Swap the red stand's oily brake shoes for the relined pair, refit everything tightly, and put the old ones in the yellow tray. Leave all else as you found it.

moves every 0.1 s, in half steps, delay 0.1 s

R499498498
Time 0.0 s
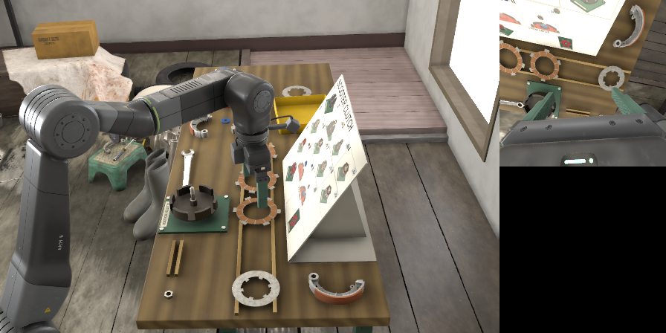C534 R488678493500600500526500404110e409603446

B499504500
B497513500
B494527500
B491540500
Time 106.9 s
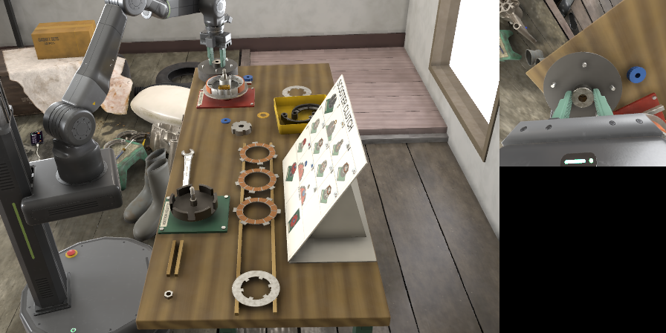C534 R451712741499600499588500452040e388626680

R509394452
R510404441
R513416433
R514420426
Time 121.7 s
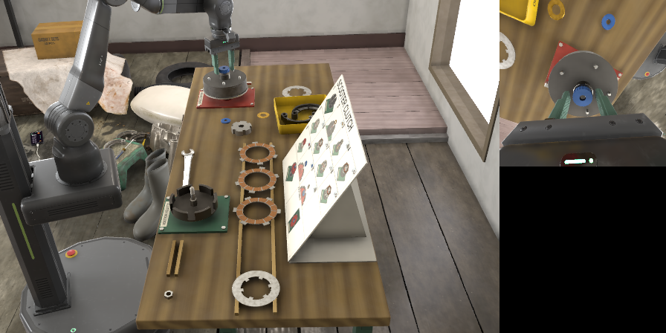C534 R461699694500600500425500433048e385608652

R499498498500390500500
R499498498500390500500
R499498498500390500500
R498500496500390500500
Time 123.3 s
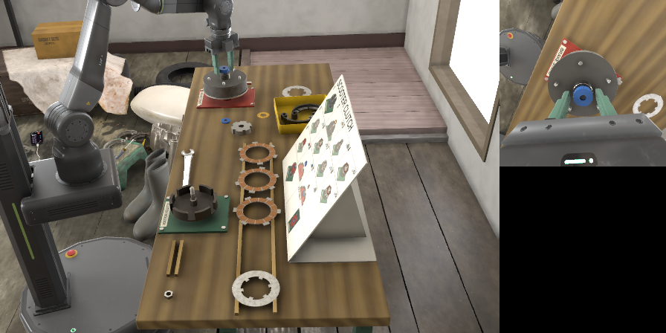C534 R461699694500600500567500574048e385608652

R497500499500390500500
R499498498500390500500
R499498498500390500500
R499498498500398500500
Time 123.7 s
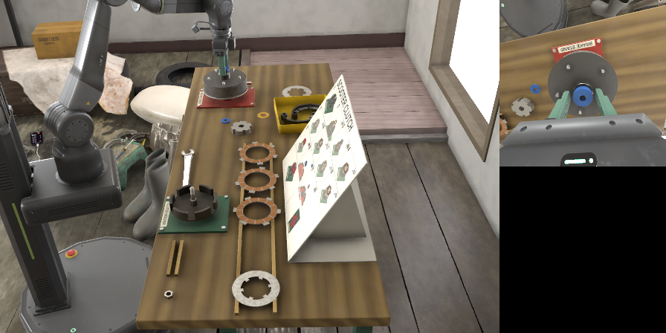C534 R461699694500600500492500600048e385608652

R497500499500436500500
R499498498500476500500
R499498498
hold
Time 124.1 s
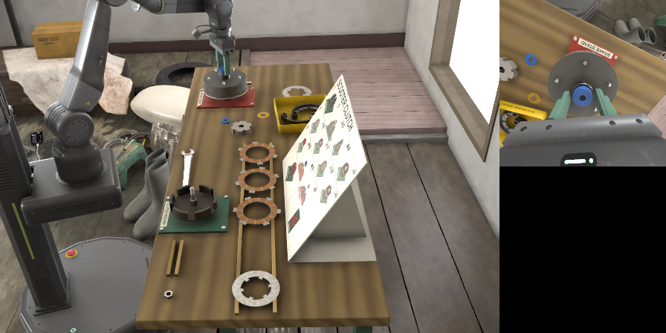C534 R461699694500600500454500589048e385608652

R497500499500500500460
R499498498500500500460
R499498498502500499460
hold
R498498496500500500460
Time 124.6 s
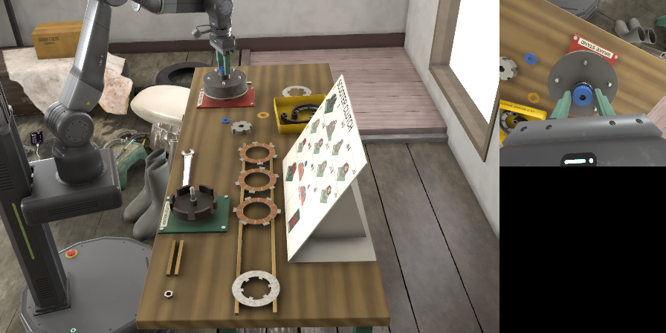C534 R461699694500600500454500589036e385608652

R498498496500500500490
R498498496500504500490
R496500497500516500490
R496500497500534500500
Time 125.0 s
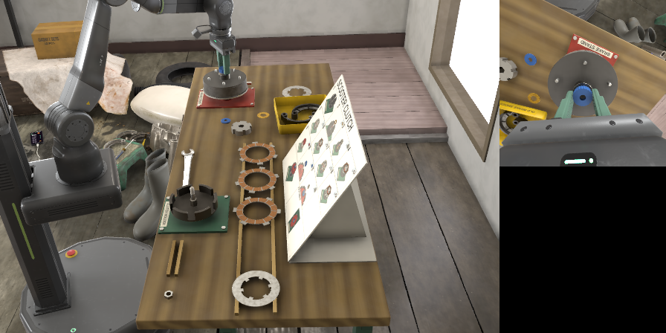C534 R461699694500600500459500591035e385608652

R496502497500566500500
R496502497500594500500
R496500497500608500500
R496500497500612500500
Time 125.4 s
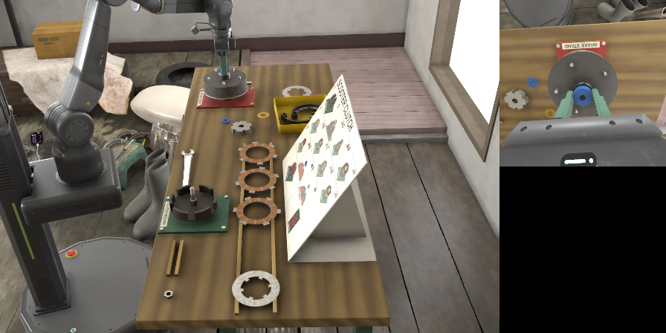C534 R461699694501600500518500598035e385608652

R497500499501612502500
R497500499501612502500
R497500499500610500500
R497500499500610500500
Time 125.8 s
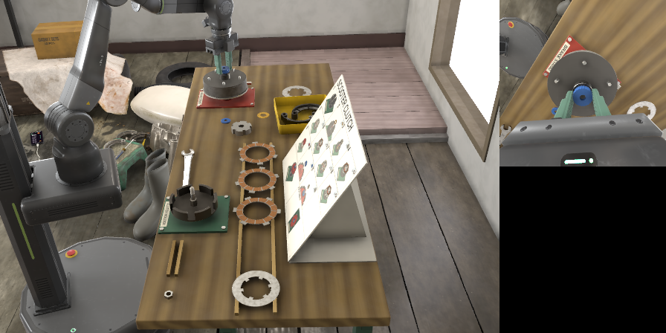C534 R461699694500600500584500554035e385608652

R497500499500610500500
R499500498500610500500
R499500498502610499500
R499500498502610499500
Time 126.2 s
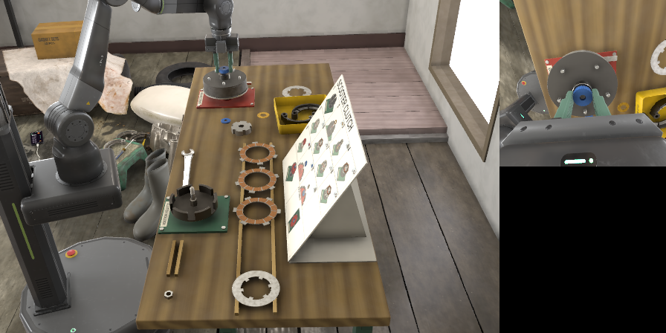C534 R461699694500600500597500476035e385608652

R499500498500610500500
R499500498500610500500
R499500498500610500500
R499500498500610500500
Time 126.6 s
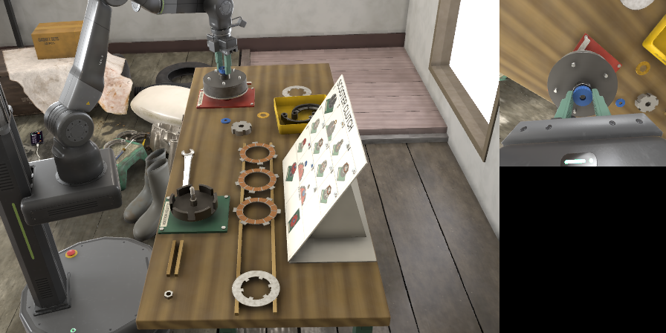C534 R461699694500600500558500418035e385608652

R499500498500610500500
R499500498500610500500
R499500498499610498500
R499500498499612498500
